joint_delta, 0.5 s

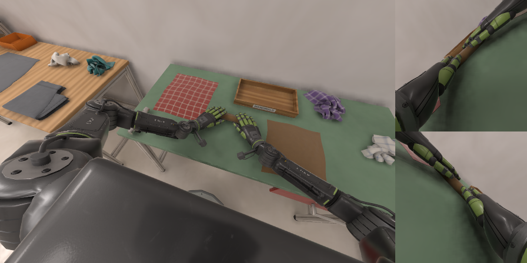R joints 37 39 -76 97 -20 -28 76, 510 -69 817, 42 24 -88, 76 44 48, 30, tips 56 104 75, 27 144 96, 5 153 102, -18 145 98, -40 123 85. L joints 54 42 -99 98 -30 -33 102, 511 86 818, 41 -23 -88, -76 44 -47, 30, tips 55 -104 74, 27 -144 95, 4 -153 102, -18 -145 98, -40 -123 85. Torso joints 474. Base. Head 20 58. Camera 86 23 1428, 50 18 -85, 34 -94 0

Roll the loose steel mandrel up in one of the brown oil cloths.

R507497494493511500495497t500500500i500494506m500500500r500500500l500500500 L504497497494510503496498t500500500i499505507m500500500r500500500l500500501 B500500500 E499500
